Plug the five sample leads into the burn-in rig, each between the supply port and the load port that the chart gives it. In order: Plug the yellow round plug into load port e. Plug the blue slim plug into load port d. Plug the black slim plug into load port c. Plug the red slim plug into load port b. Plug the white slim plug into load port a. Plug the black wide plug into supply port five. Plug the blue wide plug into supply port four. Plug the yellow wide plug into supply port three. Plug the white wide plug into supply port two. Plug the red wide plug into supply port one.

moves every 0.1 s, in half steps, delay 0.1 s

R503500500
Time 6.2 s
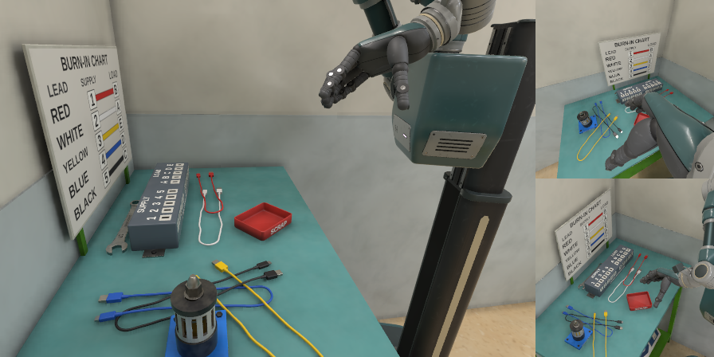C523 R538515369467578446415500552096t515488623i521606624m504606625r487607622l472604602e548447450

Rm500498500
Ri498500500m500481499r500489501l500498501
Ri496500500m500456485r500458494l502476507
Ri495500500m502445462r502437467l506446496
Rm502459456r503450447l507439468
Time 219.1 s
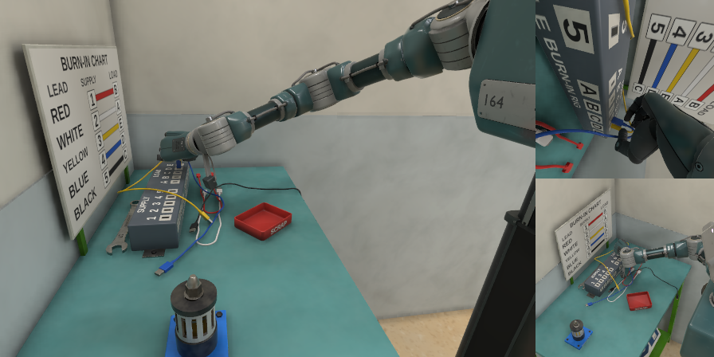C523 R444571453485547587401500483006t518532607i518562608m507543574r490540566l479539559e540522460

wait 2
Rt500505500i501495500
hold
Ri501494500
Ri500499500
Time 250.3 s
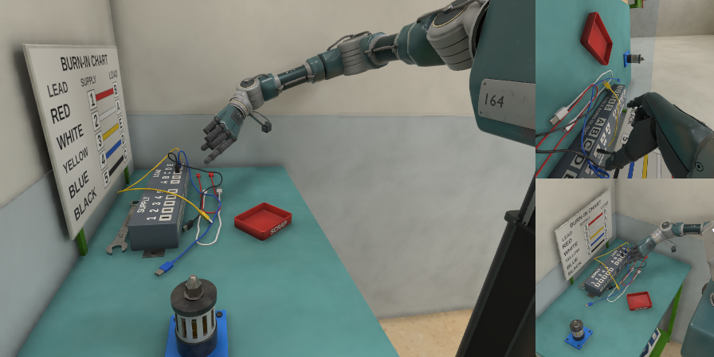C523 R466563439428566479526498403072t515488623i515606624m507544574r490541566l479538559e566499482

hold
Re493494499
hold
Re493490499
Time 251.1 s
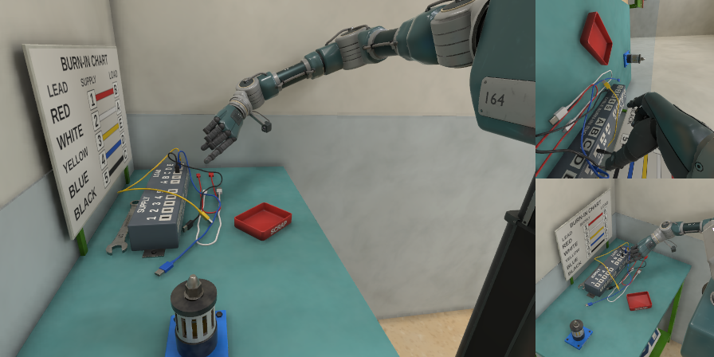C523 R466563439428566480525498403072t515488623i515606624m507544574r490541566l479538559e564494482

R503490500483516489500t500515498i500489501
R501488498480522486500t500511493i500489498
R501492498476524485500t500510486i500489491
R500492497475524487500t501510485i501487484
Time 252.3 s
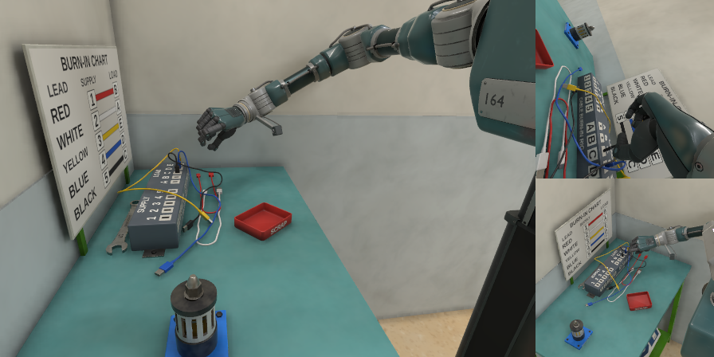C523 R464560439434572478475452416017t517524606i517568608m507544574r490541566l479538559e568494483

R492498516481532492500t500501500i500498500l500501500
R491498524484534492500t500506499i501494498m500500498r500500498l500501499
R490500531488534490500t500499500i500499500m499500500r500499500l500500501
R489498538492534488500t500501500i499502500m500500501
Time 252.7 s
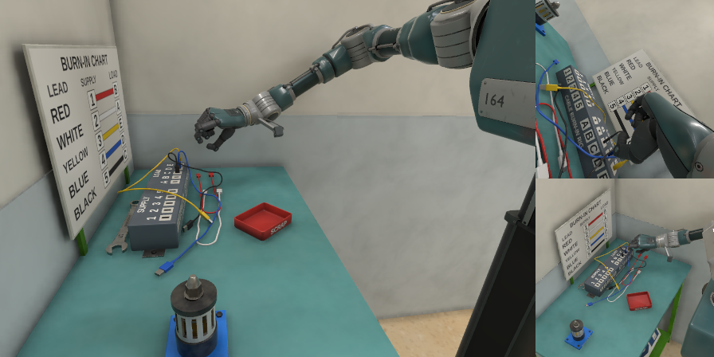C523 R462560444434573483455443432013t517526606i518565607m507544574r490541566l478539559e570493483

R488498542494532482500i499504501r500500501
R488498542497532479500
R488496542498530477500
R491500542499528476500
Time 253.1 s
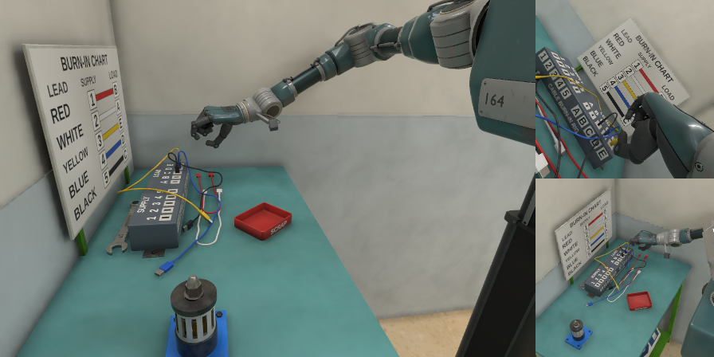C523 R459560454442581496431448450013t517527606i517567608m507544574r490540566l478539560e572492484

R491500539500526479500
R493500528500518484500
R497502516502512488500e491500498
R500504513502510488500e490500499
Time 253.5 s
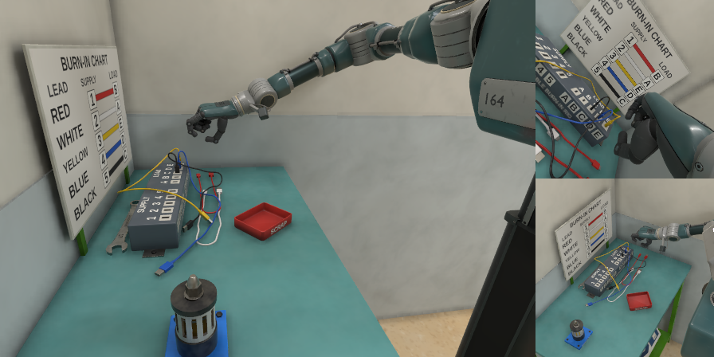C523 R457561462453588503418458461013t517527606i517567608m507544574r490540566l478539560e571492484

R498504512499508489500e491500498
R497508516499512486500e486502498
R495514525497518479500
R493522530496524473500
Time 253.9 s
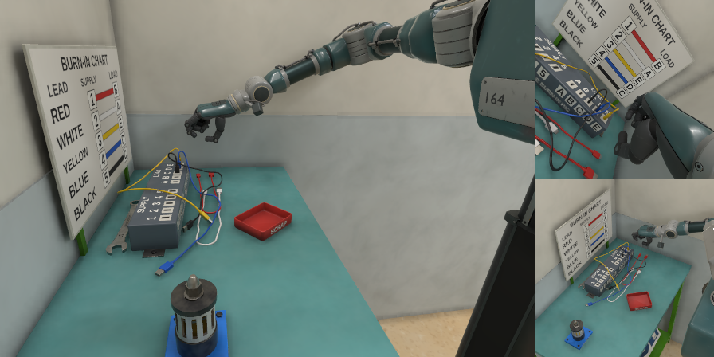C523 R456563466462592506412466468013t517527606i517567608m507544574r490540566l478539560e569492483

R491530529495524472500
R493536528495524472500e456504487
R495544525493524471500e446490481
R496548517492524475500e443492478
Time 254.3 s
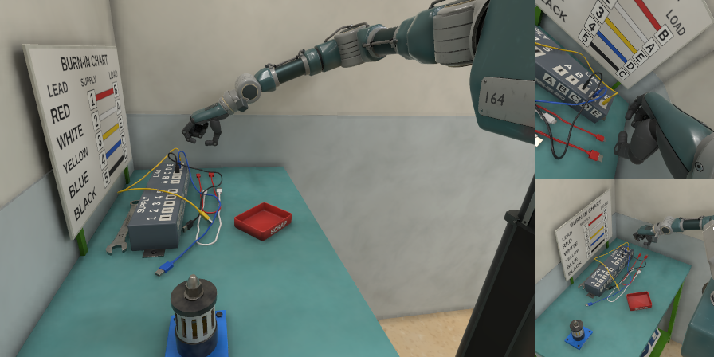C523 R455571473485599507402486487013t517527606i517567608m507544574r490540566l478539560e559492480

R499558510494520479500
R502560504494514485500
R504554501
R504538498501502498500
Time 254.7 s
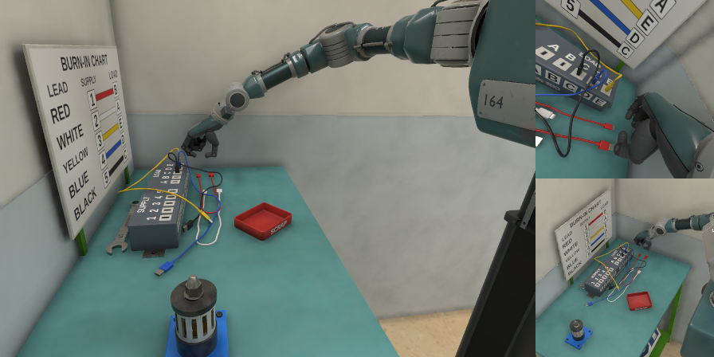C523 R455581476499600503400499499013t517527606i517567608m507544574r490540566l478539560e552494476

R503518497
hold
hold
hold
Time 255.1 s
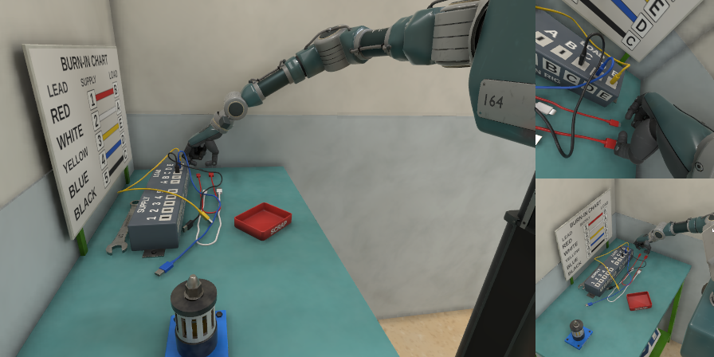C523 R455587476500600504400500500013t517527606i517567608m507544574r490540566l478539560e550495475

hold
hold
R505498494
hold
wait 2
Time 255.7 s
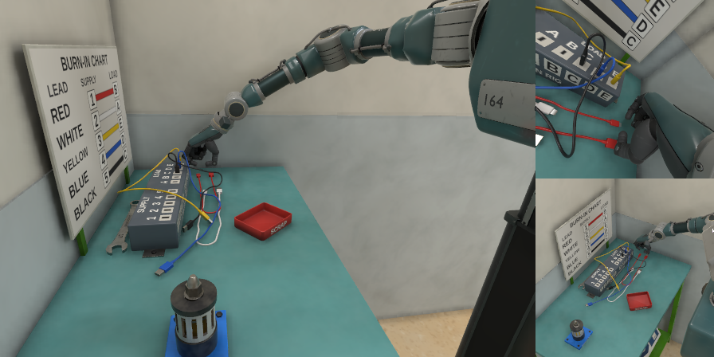C523 R455587476500600504400500500013t517527606i517567608m507544574r490540566l478539560e550495475

Rt500501500i500499500
R502502494500502500500t501504499i501496498m500500498r500500499l501501498
R499506492t500501500i500499500m499500500r499500500l501500500
R498508490t501505499i501495499m500500498r500500498l500500498
R499508492t500499501i500500501m500500501r500500501l500500501
R499508492500502500500i500501501
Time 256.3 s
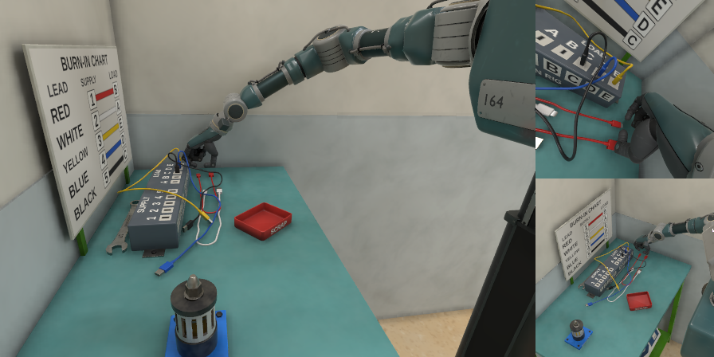C523 R454588475500600504400500501009t517530606i518564607m506543573r490540565l479539559e549496474

R501508490r500500501
R501508490
R501508493500502500500
R501508493
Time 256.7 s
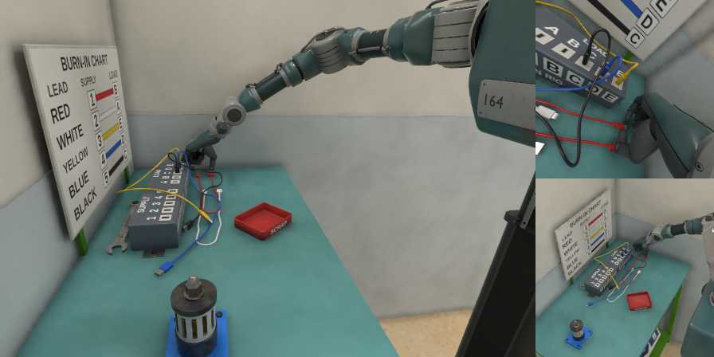C523 R454590474500600504400500502010t517529606i518565608m506543574r490540566l479539560e547497473

R502508494
R502508494
R503508497
R503508497
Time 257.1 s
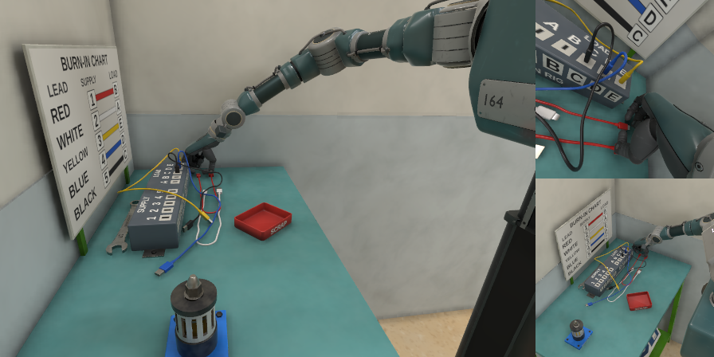C523 R453593473501600504400501503011t517529606i518565608m506543574r490540566l479539560e546498472

R504508495
R504510495
R504498495
R505498497500500500500
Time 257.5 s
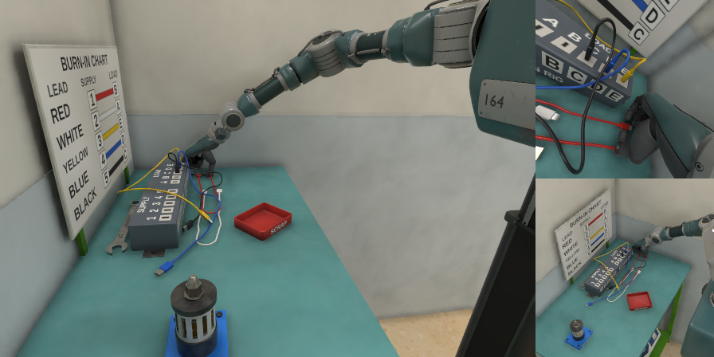C523 R453594473500600503400500503010t517529606i518565608m506543574r490540566l479539560e545499472

hold
hold
hold
hold
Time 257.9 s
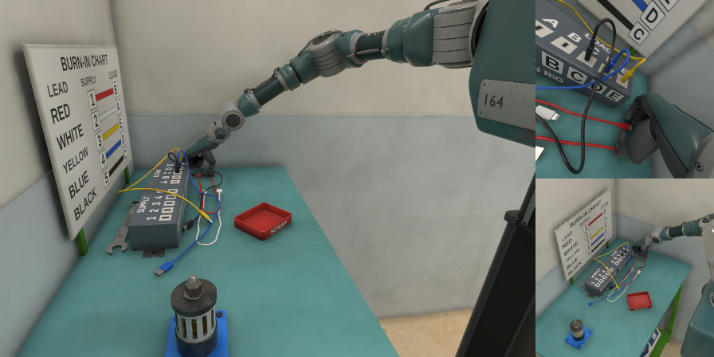C523 R453594473500600503400500503011t517529606i518565608m506543574r490540566l479539560e545499472

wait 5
R505500497
hold
hold
Rt500504501i500495500
hold
Rt500504500i500495500
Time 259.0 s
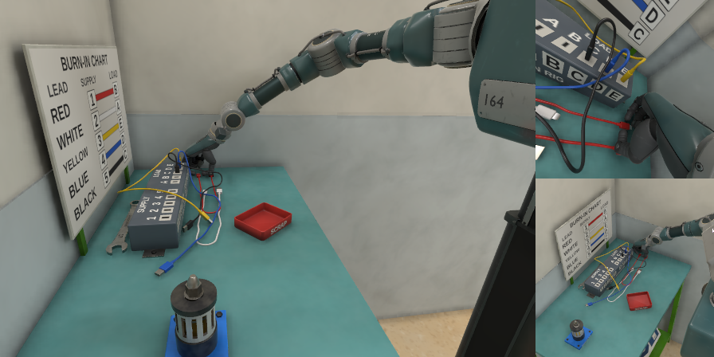C523 R453594473500600503400500503007t518531606i518563608m506543574r490540566l479539560e545499472

R503502497i501495500
Rt500502500i501495500
Rt500502500i501495500
Rt500499500i500499499
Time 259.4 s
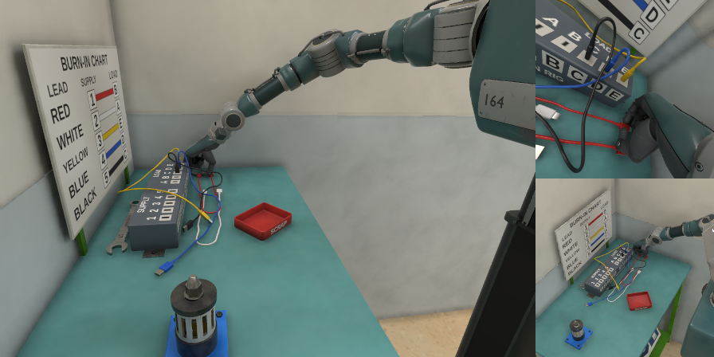C523 R453594473501600503400500503002t517533607i519558609m506543574r490540566l479539560e545499472

Rt500502498i500496497m500500499r500500499l500500499
Rt501506497i501493496m500500497r500500497l500500497
Rt501508496i502492495l501500497
Rm500500497r500500497
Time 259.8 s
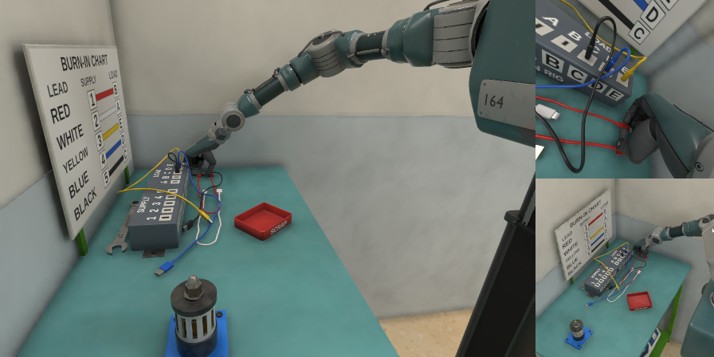C523 R453594474500600503400500503001t518534606i519557608m506544572r490540564l479539557e545499472

Rt501508497i502490495m500500497r500500497l501501497
Rt500508497m500500497
R502500494m500500497r500500497l500500498
Rm500500497r500500497l500500498
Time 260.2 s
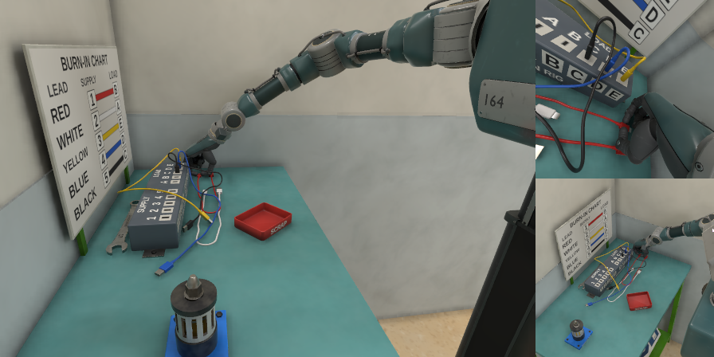C523 R453594474500600503400500503001t518534606i520557608m506544569r490540561l479540555e545499472

hold
Rm500500497r500501497l500501498
hold
hold
R504496495t501510495i501489493m500501498r500501499l500501499
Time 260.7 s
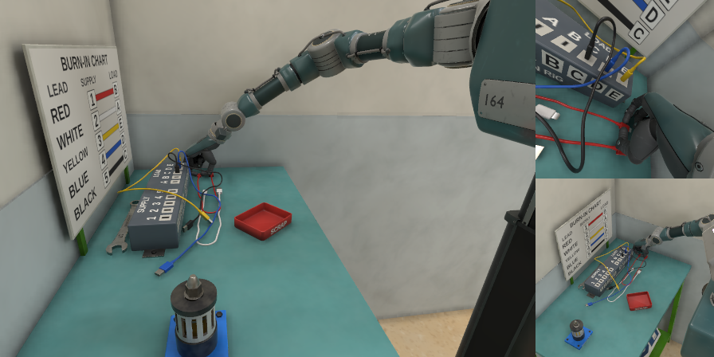C523 R453594474500600503400500503001t518534606i520557608m507544565r490541557l478541552e545499472

R504490495
R504482495r499501499l500501499
R505478497498502499500r499502499
R517482496499506489500
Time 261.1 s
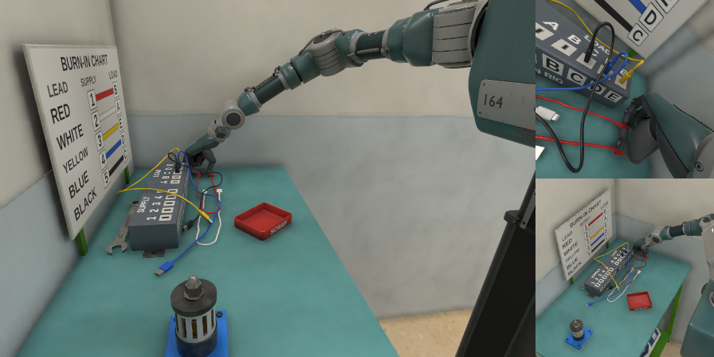C523 R453592473501600503400501503002t518534606i520557608m506545563r490542556l478542551e546498473

R529488496498512480500
R548492496498518475500
R565494497497522472500
R576494496495524472500
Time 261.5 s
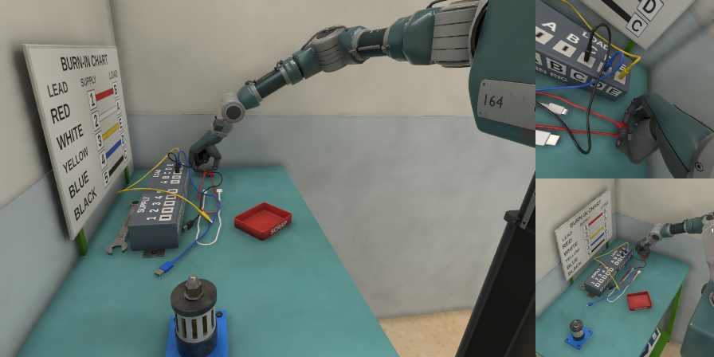C523 R461590473515599501402515513002t518534606i520557608m506545563r490543556l478542551e547496474

R579496493495524475500
R580498491494524479500
R580498489494524482500
R581498484496526486500
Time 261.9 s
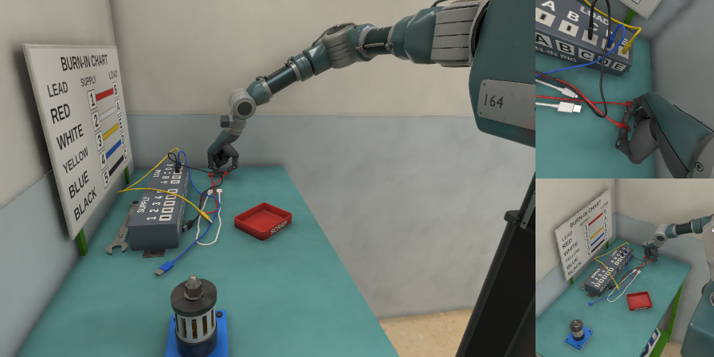C523 R478590472531595493409531529002t518534606i520556608m506545563r490543556l478542551e555493478

R581498481496528489500
R582498480497528495500
R580500479498528499500
R580500476502530501500
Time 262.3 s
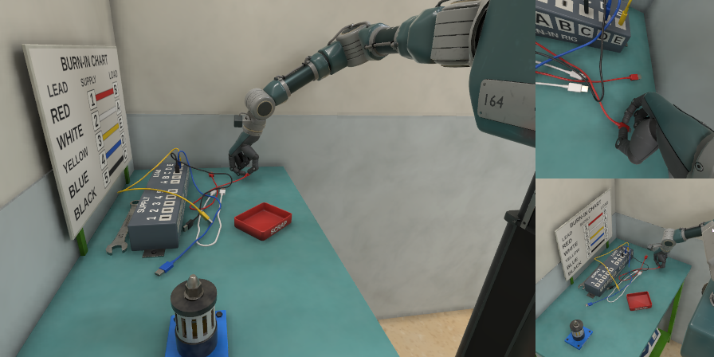C523 R494589468533593485419537546002t519534606i520556608m506545563r490543556l478542551e566492482

R580500473503532503500
R580500470506534505500
R577500470508534506500
R571500471511534509500
